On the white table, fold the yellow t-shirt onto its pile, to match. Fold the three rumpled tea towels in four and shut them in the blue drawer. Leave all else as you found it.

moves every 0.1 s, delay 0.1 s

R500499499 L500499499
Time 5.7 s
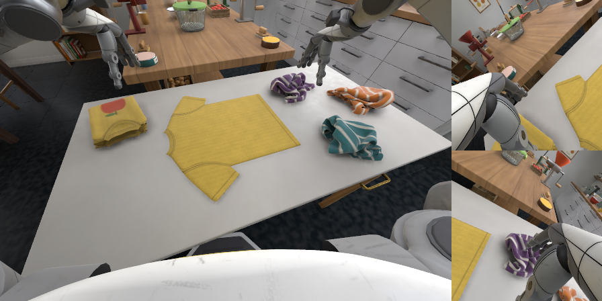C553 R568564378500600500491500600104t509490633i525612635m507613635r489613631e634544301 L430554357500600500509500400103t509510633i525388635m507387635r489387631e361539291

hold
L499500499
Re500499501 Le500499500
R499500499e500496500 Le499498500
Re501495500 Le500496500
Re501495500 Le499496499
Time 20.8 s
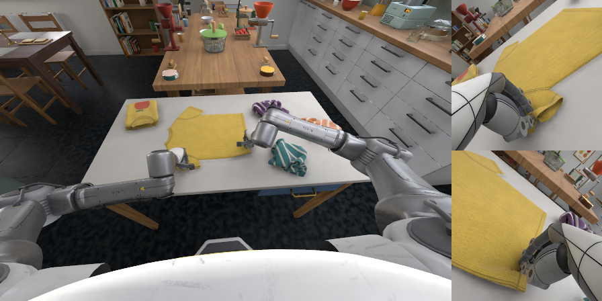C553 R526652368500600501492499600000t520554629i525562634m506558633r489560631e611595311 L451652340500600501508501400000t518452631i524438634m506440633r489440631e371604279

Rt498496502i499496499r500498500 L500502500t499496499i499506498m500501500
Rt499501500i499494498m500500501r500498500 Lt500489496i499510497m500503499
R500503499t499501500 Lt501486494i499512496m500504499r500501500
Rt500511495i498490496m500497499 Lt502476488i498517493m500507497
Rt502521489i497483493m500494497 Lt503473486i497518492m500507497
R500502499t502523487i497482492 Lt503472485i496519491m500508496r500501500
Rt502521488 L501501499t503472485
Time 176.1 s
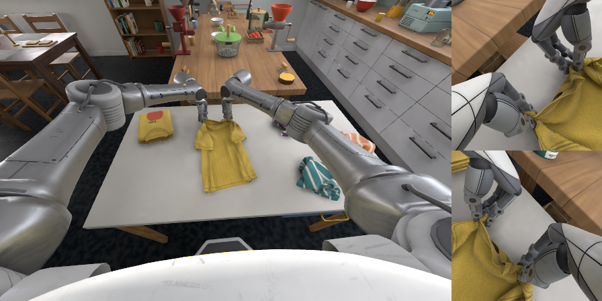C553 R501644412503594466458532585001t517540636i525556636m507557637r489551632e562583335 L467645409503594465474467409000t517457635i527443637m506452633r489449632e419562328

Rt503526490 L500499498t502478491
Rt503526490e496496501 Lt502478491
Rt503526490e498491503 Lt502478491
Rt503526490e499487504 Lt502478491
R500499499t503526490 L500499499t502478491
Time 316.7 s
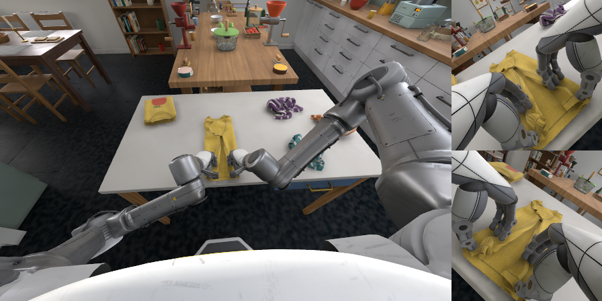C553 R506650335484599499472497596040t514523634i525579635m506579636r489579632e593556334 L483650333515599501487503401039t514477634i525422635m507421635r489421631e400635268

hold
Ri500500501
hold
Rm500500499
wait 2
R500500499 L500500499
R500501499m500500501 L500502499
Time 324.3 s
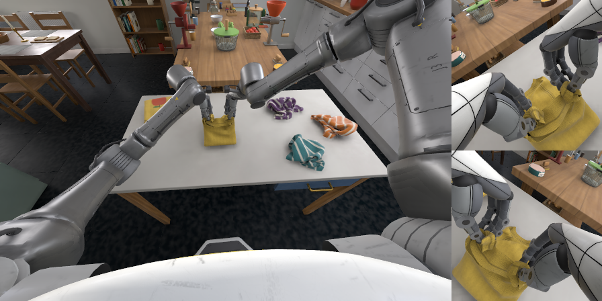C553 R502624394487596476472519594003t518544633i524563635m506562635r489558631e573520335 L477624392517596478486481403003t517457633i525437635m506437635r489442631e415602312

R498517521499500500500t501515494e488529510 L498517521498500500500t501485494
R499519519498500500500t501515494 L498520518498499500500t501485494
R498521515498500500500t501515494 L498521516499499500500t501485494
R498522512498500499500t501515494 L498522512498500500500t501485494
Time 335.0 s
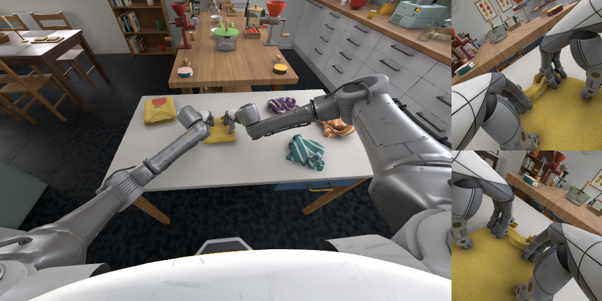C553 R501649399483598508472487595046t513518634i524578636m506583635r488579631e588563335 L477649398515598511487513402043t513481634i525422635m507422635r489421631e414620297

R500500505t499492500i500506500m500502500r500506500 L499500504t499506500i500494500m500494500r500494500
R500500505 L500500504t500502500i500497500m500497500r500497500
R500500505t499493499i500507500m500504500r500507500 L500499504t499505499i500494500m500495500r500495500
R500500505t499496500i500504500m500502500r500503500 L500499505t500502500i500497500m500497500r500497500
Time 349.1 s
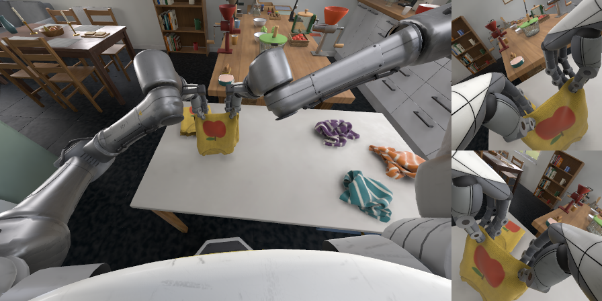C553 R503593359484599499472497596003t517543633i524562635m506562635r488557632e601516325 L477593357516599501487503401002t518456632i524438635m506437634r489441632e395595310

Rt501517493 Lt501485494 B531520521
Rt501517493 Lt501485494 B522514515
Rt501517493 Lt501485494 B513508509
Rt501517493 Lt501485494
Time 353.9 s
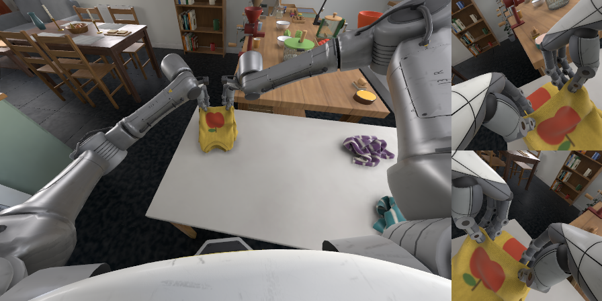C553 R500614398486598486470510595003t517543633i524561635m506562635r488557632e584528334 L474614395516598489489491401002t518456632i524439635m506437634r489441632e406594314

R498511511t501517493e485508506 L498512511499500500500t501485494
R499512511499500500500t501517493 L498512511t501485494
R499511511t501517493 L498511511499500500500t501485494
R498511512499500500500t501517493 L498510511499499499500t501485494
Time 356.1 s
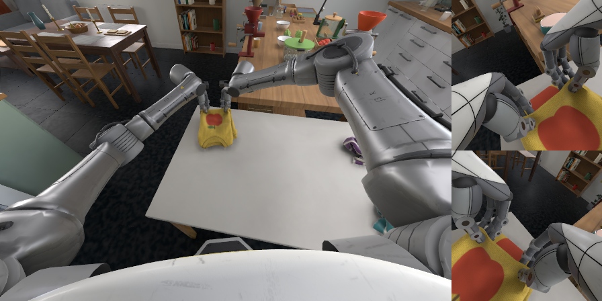C553 R497632417486597478470517594003t517543633i524561635m506562635r488557632e566545341 L472632414518597481489483402002t518456632i524439635m506437634r489441632e419590320

R499505507t501517493 L498505507499499500500t501485494
R499506508499500500500t501517493 L498507507499499500500t501485494
R499506508499500500500t501517493 L498506508499500500500t501485494
R499507508t501517493 L499506509499500500500t501485494
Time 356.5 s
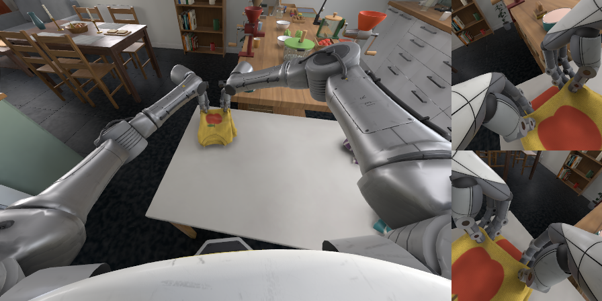C553 R496635420487596476470519593003t517543633i524561635m506562635r488557632e561550341 L471635417518596479489481402002t518456632i524439635m506437634r489441632e423588322

R499506508499500499500t501517493 L499507508499500500500t501485494
R499506508t501517493 L499507508499500500500t501485494
R499506507499500500500t501517493 L498506508498500500500t501485494
R499506507499500500500t501517493 L499506507t501485494
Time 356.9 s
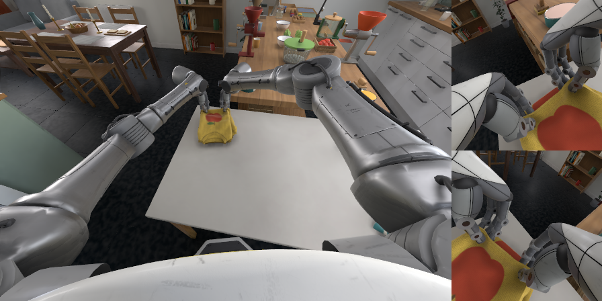C553 R496638424487596474470521593003t517543633i524561635m506562635r488557632e553557341 L471639422518595476489478403002t518456632i524439635m506437634r489441632e431583325

R500506505499500499500t501517493 L499505505499499500500t501485494
R500505503t501517493 L499504504t501485494
R500503502500500500500t501517493 L500503502t501485494
Rt501517493 L499502500500500501500t501485494
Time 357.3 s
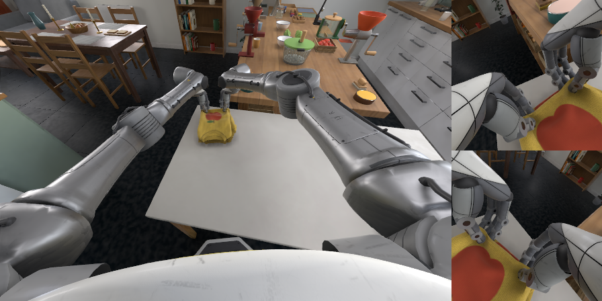C553 R496640428488595472470523593003t517543633i524561635m506562635r488557632e543563339 L470641425519595475489476403002t518456632i524438635m506437634r489441632e440578327

R501502497500500499500t501517494 Lt501485494
Rt501517494 Lt501485494
Rt501517494 Lt501485494
Rt501517493 Lt501485494
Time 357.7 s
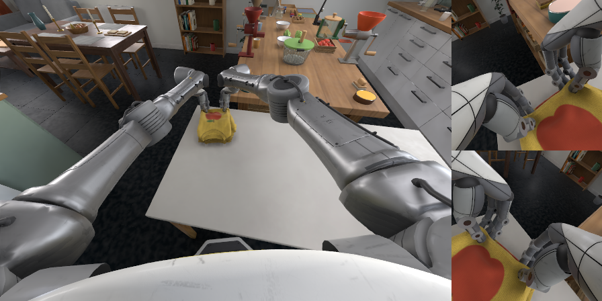C553 R495641429488595472470524592003t517543633i524562635m506563636r488557632e540564339 L470641426518595474489476404002t518456632i524438635m506437634r489441632e443576328

Rt501517493 Lt501485494
Rt501517493i498487495 Lt501485494
Rt501517493 Lt501485494
Rt501517493 Lt501485494
R501499496t501517493 L500499496t501485494
Rt501517493 Lt501485494
Rt501517493 Lt501485494
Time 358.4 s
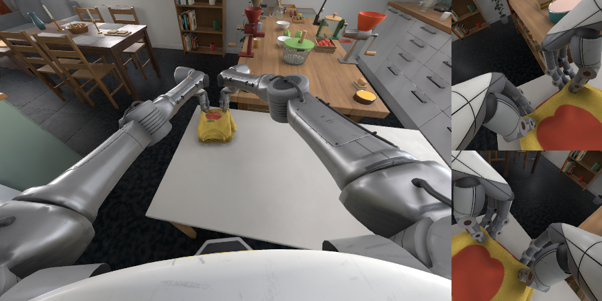C553 R496641428488595471470524592003t518544633i524562635m506563636r488557632e541564339 L470641426518595474490476403002t518456632i524438635m506437634r489441632e443576328

Rt501517493 Lt501485494
Rt501517493 Lt501485494
R500500497t501516494i499488496 Lt501486494i499510496
R500500497502500501500t500508497i499493497m500497498r500502499 L499501495502500500500t500493498i500506498m500502500r500498500
R501500496504500501500t499497500i500500499m500501499r500507499 L499501495504500500500t499503501i500499500m500499501r500494500
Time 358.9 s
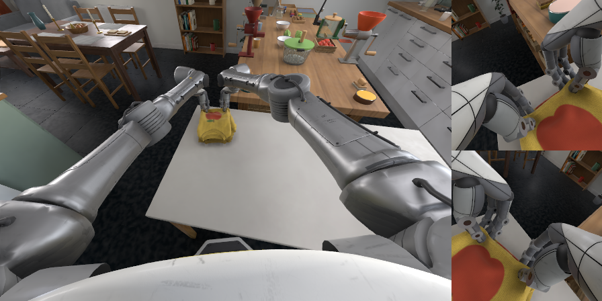C553 R495641429488595472470524592003t517543633i525562636m506563636r488557632e542564339 L470641426518595475490476403002t518456632i524438635m506437634r489441632e440578327

R501500496506500501500t499493501i500504500m500503500r500509500 L499501495506501500500t498508502i500496501m500497501r500493499
R501500497507501501500i500503500m500502500r500506500 L499500496507501500500t498509502i500496500
R501499498508500501500t498490502i500506500m500505500r500506500 L499500497507500500500t498513501i500493500m501493500r500494500
R500499499508500501500i500503500m500502500r500503500 L499499499507500500500t499508501i500497500m501497500r500498500
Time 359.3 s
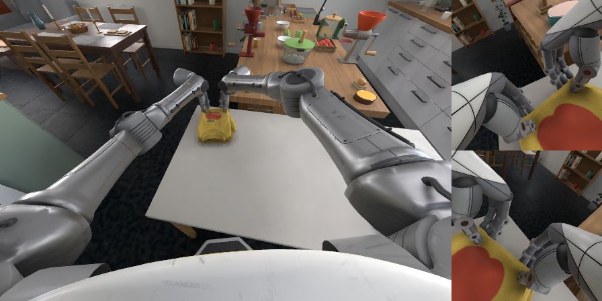C553 R496641429487597480471515594010t517539633i525565635m506565635r488566631e552559341 L470641426517597483489485402011t516462634i525434635m506434636r489434631e431586324

R500499501507500501500t498487501i500505500m500505500r500505500 L500499502507500500500t498510501i500496500m500496500r500496500
R500500503506500501500t498487500i500505500m500505500r500505500 L500500504506500500500t498511501i500496500m500496500r500495500
R500501506505500501500t498488500 L499500507505500501500t498510500
R501500507504500501500 L498500507505500501500i500498500m500498500
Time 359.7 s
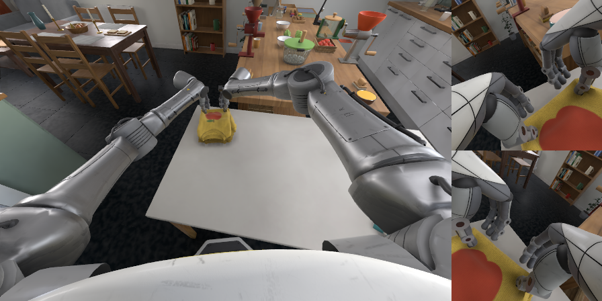C553 R495640431486598488470507595025t515529634i525570635m506570635r488571631e555558341 L470640428517598491489493401026t515472635i525429635m507429635r489430631e429588323

R501496503504500501500e496501501 L498496503504500500500
R501492499504500501500t500499500 L499492499504500500500t500499500
R500487496504500500500t500502500 L500487497504500500500t501497500
R500483495503500500500t501504500 L501483496503500500500t501495500
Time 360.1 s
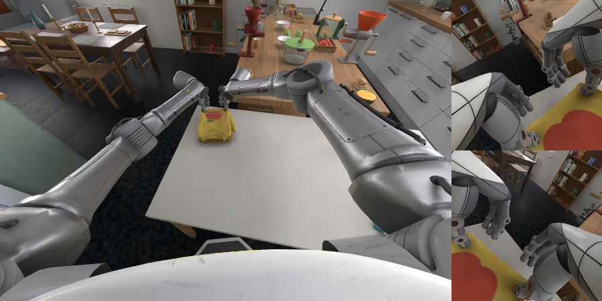C553 R495638433485599494470501596035t514521634i525573635m507573635r488573631e556555341 L469638430516599497489499401034t514478634i525427635m507427635r489427631e427589322

R500482494503499501500t501505500 L500483495503500500500t501495500
R501485494503500501500t501505500 L500485495503500500500t501496500
R501488494 L500488496502500500500
R501490494501500500500 L500489496
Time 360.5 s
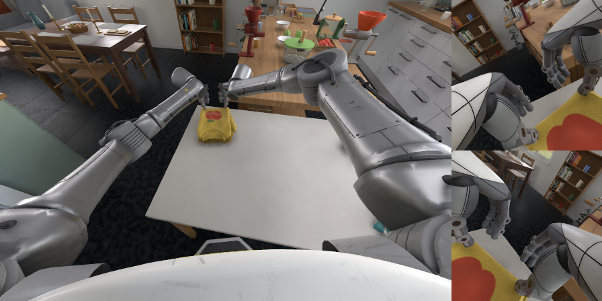C553 R495632432485599499470497595030t515527634i525573635m507573635r488573631e561550341 L469632429516599502490504401029t515473634i525427635m507427635r489427631e423590321

R501491493501499500500t500501500 L499491494501500500500t500499500
R502491492501500501500e506493499 L499491492
R503491491501500501500 L499491491501500500500
R504491490501500500500 L498492490501500500500
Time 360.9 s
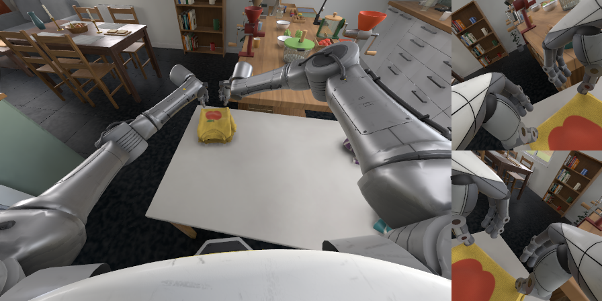C553 R496628430484599500470495595028t515528634i525573635m507573635r488573631e565546340 L469628427516599503490505401028t515472634i525427635m507427635r489427631e420591320

R505492488501500500500 L498492489501500500500
R504493487501500500500 L498492488501501500500
R505493487501500500500 L497493487501501500500
R505493486501500500500 L497494486501500500500
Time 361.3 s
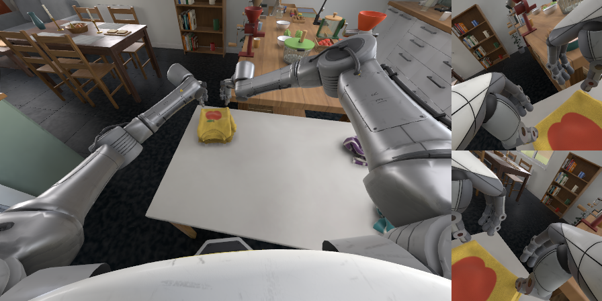C553 R497625426484599502470493595028t515528634i525573635m507573635r488573631e571544340 L468625423515599505489507401028t515471634i525427635m507427635r489427631e415593317

R505494485 L497494485501500500500
R506495485501500501500 L497495484501500500500
R507495484e513497497 L498495484501500500500
R507497483501499500500 L497496483
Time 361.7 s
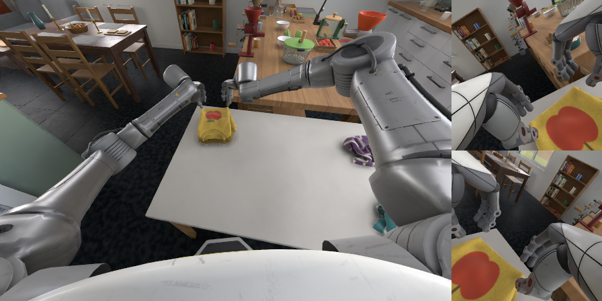C553 R500623422484599504471491595028t515528634i525573635m507573635r488573631e577543338 L467623418515599507489509401028t515471634i525427635m507427635r489427631e411596315

R506497484 L496496484
R505498486500500500500 L497498485501500500500
R504499489 L498498489
R503499492500500500500 L498499492
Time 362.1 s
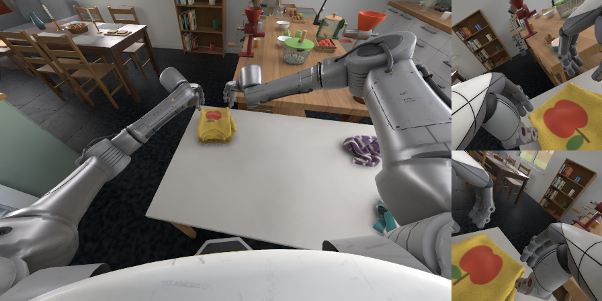C553 R502622415484599505470490595028t515528634i525573635m507573635r488573631e585542336 L466622411515598509489511401028t515471634i525427635m507427635r489427631e406600311

R502499496
L500499498
hold
hold
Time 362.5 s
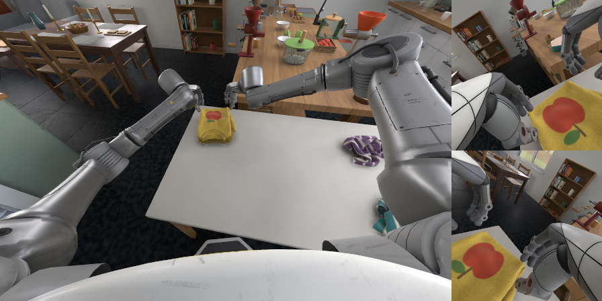C553 R503622414484599505470490595028t515528634i525573635m507573635r488573631e586542336 L465622410515598509489510401028t515471634i525427635m507427635r489427631e405600310

R505500496499503500500t500497500i500503500m500503500r500504500 L495499494499497501500t500502500i500498500m500497500r500497500
R511501494498506499500t499494500i500506500m500506500r500506500 L490500488498494501500t499506500i500494500m500494500r500494500
R517503491497510498500t499495500 L486501482496490501500
R520504489496512497500 L484503479495488502500e493504494
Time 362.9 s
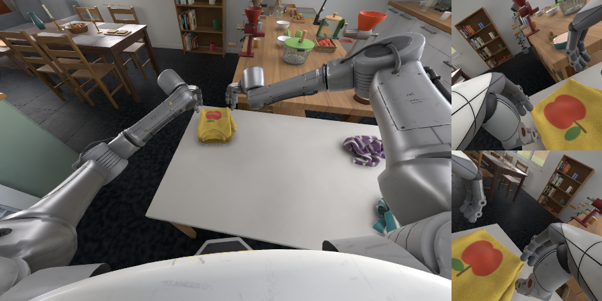C553 R506623413485599504476492597036t514524634i525577635m507577635r488578631e588542335 L462622407514599508495508400035t514475634i525424635m507423635r489423631e403602308

R519507487496513497500 L485505478495487502500e494505494
R517509487496513497500 L487507478495487502500
R514510486496512497500 L490509478495488502500
R512511486497510497500e498502501 L493509478496490502500
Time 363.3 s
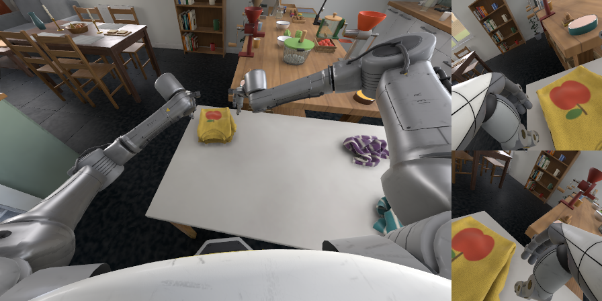C553 R514626408489599501495498600039t514523634i525579635m507579635r488579631e591542334 L456625398510599503515502401039t514477634i525421635m507421635r489421631e401605305

R509513482498506498500e503503499 L497512476497494502500
R508515479e506507498 L498516475
R506518481 L499518478
R504520485 L500519484
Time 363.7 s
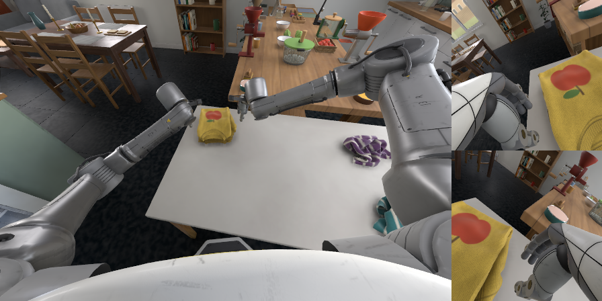C553 R518632400491600499502501600039t514523634i525579635m507579635r488579631e593545333 L454631388508600501522499402039t514477634i525421635m507421635r489421631e399611299

R501520491 L501519491
R500520497 L501517496
R499516499 L501513499
R498512499 L501509500
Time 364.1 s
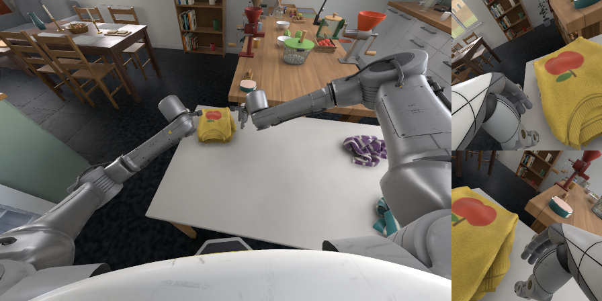C553 R519641397491600499502501600039t514523634i525579635m507579635r488579631e594551333 L455639385508600501522499402039t514477634i525421635m507421635r489421631e399614296

L501504499
R500501498
hold
R500499499
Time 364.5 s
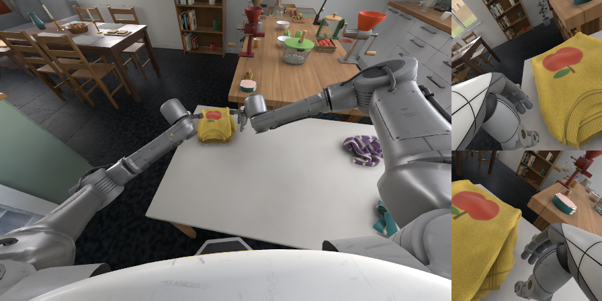C553 R519644397491600499502501600039t514523634i525579635m507579635r488579631e593553334 L455641385508600501522499402039t514477634i525421635m507421635r489421631e399615296

hold
R498499499 L501499499
R497499499 L502499499
R496499499 L504499499
R495499499 L505499500
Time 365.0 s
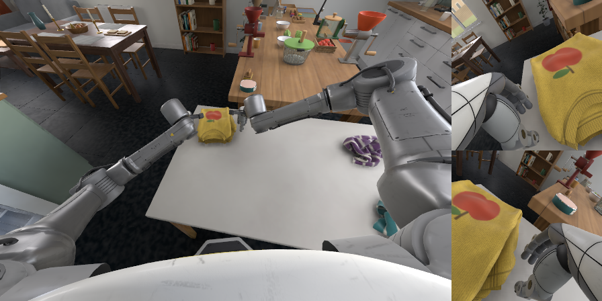C553 R518644397491600499502501600039t514523634i525579635m507579635r488579631e592553334 L456641385508600501522499402039t514477634i525421635m507421635r489421631e400615296

R494499498 L505499500
R494499498 L505499500
R494499498e491499504 L505499499
R494498499 L505499499
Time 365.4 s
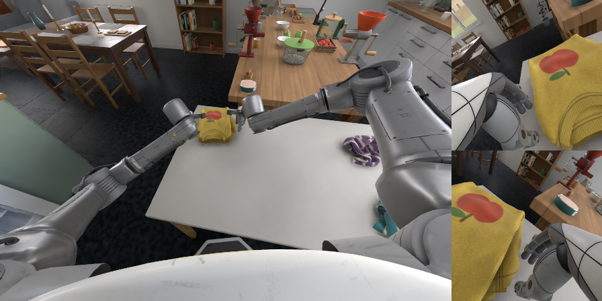C553 R515644397491600499502501600039t514523634i525579635m507579635r488579631e590553335 L458641385508600500522499402039t514477634i525421635m507421635r489421631e402615297

R494498499 L505499500
R495499499 L505499500
R495499499 L505499500
R495499498 L504499499
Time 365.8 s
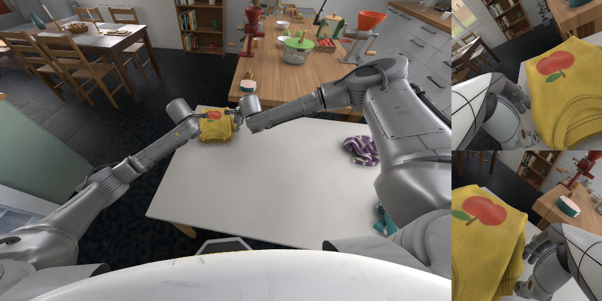C553 R513643397491600499502501600039t514523634i525579635m507579635r488579631e589553335 L460641386508600500522499402039t514477634i525421635m507421635r489421631e403615298

R496499498 L503499499
R497499499 L502499499501500499500
hold
L501499499500500500500
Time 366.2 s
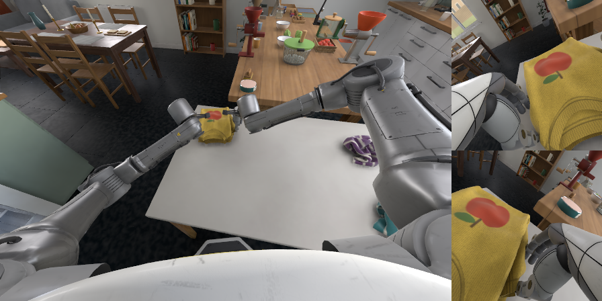C553 R511643397491600499502501600039t514523634i525579635m507579635r488579631e588553336 L461641386509600501522499402039t514477634i525421635m507421635r489421631e404615297

hold
hold
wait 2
R499499498 L501499499
R498499498 L503499499
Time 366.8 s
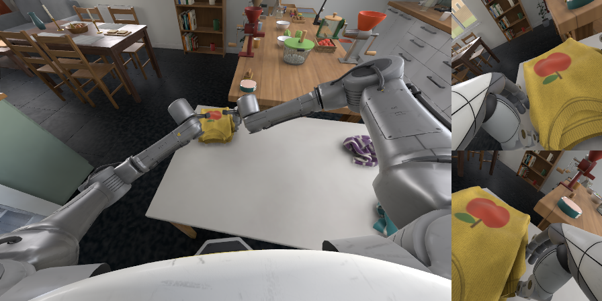C553 R511643397491600499502501600039t514523634i525579635m507579635r488579631e588553336 L462641386509600501522499402039t514477634i525421635m507421635r489421631e404615298

R497498498 L504499500
R496498499 L505499500
R496498499 L505500499
R496498498 L505500499e503497504
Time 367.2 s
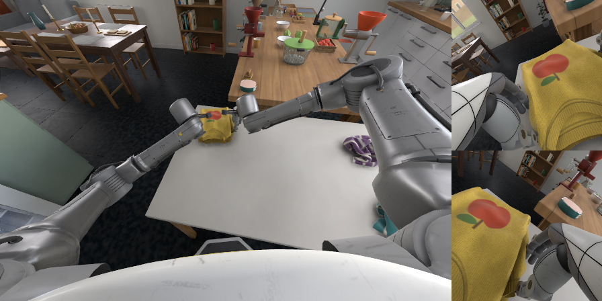C553 R510643397491600499502501600040t514523634i524579635m507579635r488579631e587553336 L463641386509600501522499402039t514477634i525421635m507421635r489421631e405615298

R497498498 L504499499
R497499498 L503499499
R497499498 L503500499
hold
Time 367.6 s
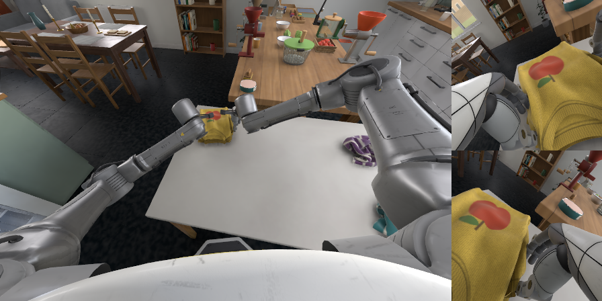C553 R509643397491600499502501600040t514523634i524579635m507579635r488579631e586553336 L465641386509600501522499402039t514477634i525421635m507421635r489421631e406615299

Ri501499500
hold
Li501500500
hold
Ri501499501
R503499499 L496498499
R510498500 L489497499
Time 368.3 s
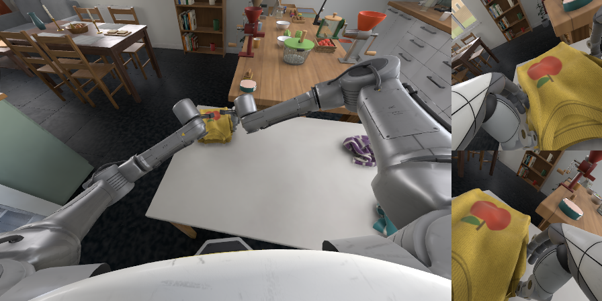C553 R509643397491600499502501600040t514523634i525579636m507579635r488579631e586553336 L465641386509600501522499402039t514477634i525422635m507421635r489421631e406615299

R517496501 L483496497
R521493500i499500499 L480493495i499500500
R521491497i499501499e514490495 L483491493
R519490495 L489489492
